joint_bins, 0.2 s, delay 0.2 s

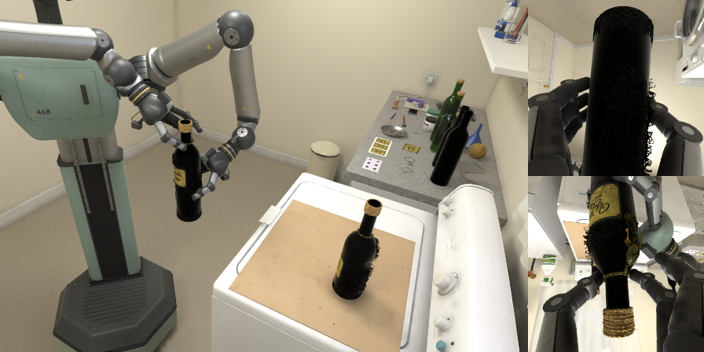R joints 122 -12 -86 106 -57 -13 64, 352 321 293, 34 63 -70, -88 48 -1, 32, tips 0 -25 145, 23 58 147, 0 25 149, -23 58 147. L joints 140 40 127 126 69 34 -19, 352 326 135, 35 -81 -48, 92 40 -1, 67, tips 0 45 145, 23 -39 147, 0 -40 147, -23 -37 146. Torso joints 784. Camera 1198 233 731, -78 31 -54, 31 95 8

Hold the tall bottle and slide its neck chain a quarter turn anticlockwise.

120 138 124 125 146 144 91 35 128 128 128 128 128 128 128 128 128 128 128 128 128 128 128 128 128 128 128 104 128 128 128 128 128 128 128 128 128 128 128 128 128
